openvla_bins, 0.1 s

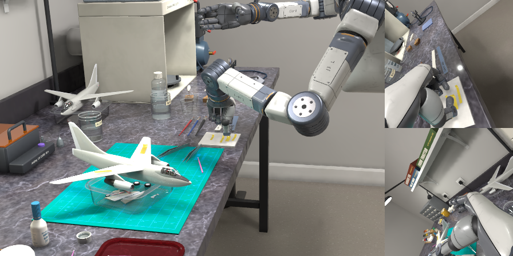R 82 -327 1531, -25 29 -92, -97 -5 25, 96, tips 15 -12 123, 21 106 124, 4 106 125, -13 107 122, -28 104 102. L 98 18 1479, 4 95 32, -14 32 -94, 6, tips 17 -32 106, 18 -62 108, 7 -44 74, -10 -40 66, -21 -39 60. Camera 505, -4 -95 -32

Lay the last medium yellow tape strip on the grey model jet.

128 128 128 128 128 128 255 128 128 128 128 128 128 128 128 128 128 128 128 128 128 128 128 130 128 128 128 128 16 128 128 128 128 128 128 128 128 128 128 128 128 128 128 128
